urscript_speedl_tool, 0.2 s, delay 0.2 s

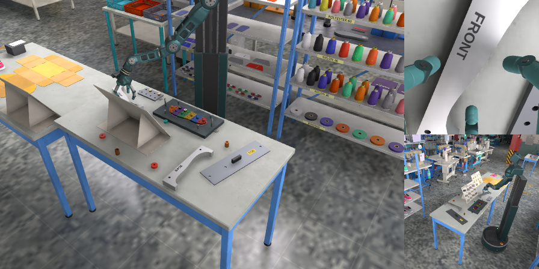R -497 1166 1883, 0 100 0, 87 0 50, 86, tips 0 -51 153, 44 26 152, -44 26 153. Base. Camera 1204, -1 62 78, 100 1 0

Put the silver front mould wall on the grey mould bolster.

speedl(in_tool([0.000, 0.000, 0.000, 0.00, 0.00, 0.00]), a=5)
rq_move(107)
set_thumb([0.000, 0.000, 0.000])
set_index([0.000, 0.000, 0.000])
set_middle([0.000, 0.000, 0.000])
set_base([0.000, 0.000, 0.00])
